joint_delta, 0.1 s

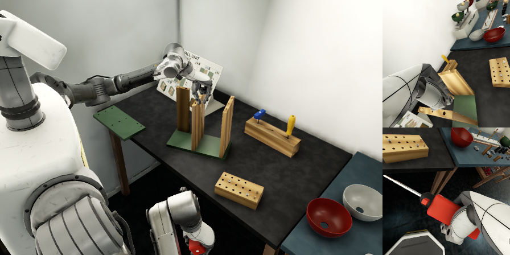R joints 15 27 -63 127 11 -110 107, 372 -85 827, -30 25 -92, 76 -52 -39, 0, tips 17 41 129, 24 57 132, 6 49 130, -11 56 129. L joints 31 52 -18 110 53 -78 18, 668 343 1058, 1 0 -100, -94 34 -1, 0, tips 17 -40 134, 17 -60 135, 7 -47 74, -10 -45 66. Torso joints 822. Base. Camera 96 -550 1736, 40 68 -61, 87 -50 0

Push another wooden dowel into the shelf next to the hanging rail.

R500500500501499499500500t493521492i498489496m500500500r500498499 L490527524487538506466501t500496499i500503499m500500500r500501501 B500500500
